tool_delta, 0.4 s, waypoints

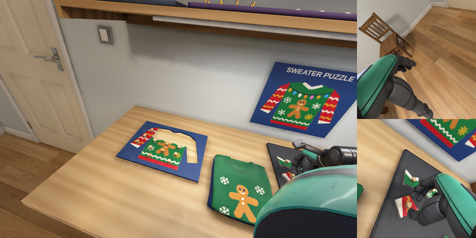R 493 443 357, 0 100 0, 46 0 89, 22, tips 15 28 124, 24 65 126, 6 65 126, -10 41 66, -21 39 59. L -563 328 -186, 0 100 1, 85 0 -53, 96, tips 15 12 123, 21 -106 124, 4 -106 125, -13 -107 122, -28 -104 102. Base. Head -34 27. Camera 495, 5 56 83, 100 -8 0

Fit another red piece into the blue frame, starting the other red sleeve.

R502500518500500500497t500503500i500497500m500497500r500500500l500500500 L500500500 B500500500
